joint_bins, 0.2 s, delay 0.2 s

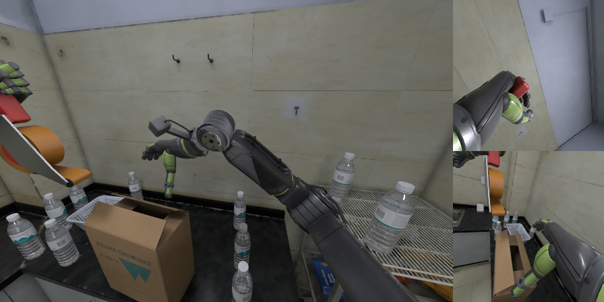R joints 86 14 -48 97 64 -78 51, 496 90 1278, 5 48 -88, 84 45 29, 96, tips 15 -30 112, 21 124 112, 4 124 114, -13 124 110, -29 119 90. L joints 135 59 -125 67 -130 -41 -3, 572 343 1543, 5 -85 52, -98 -14 -14, 0, tips 3 -20 122, 19 -30 92, 5 -37 66, -9 -32 63, -20 -32 61. Torso joints 472. Base. Head -13 21. Camera 116 -17 1480, 91 -20 -35, -22 -98 0

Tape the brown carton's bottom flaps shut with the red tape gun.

131 113 113 118 114 138 108 255 128 128 128 128 128 128 128 128 128 128 128 128 128 128 128 133 139 121 125 108 126 115 0 128 128 128 128 128 128 128 128 128 128 128 128 128 128 128 128 128 128 128 128 128
